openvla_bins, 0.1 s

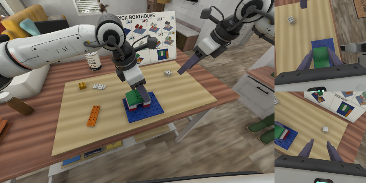R 228 -108 478, -23 39 89, 79 -46 41, 60. L 28 6 429, 34 54 77, 31 71 -64, 63. Base. Camera 405, 0 -67 -75

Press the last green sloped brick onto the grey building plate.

128 128 128 128 128 128 119 128 130 130 128 128 128 105 128 128 128
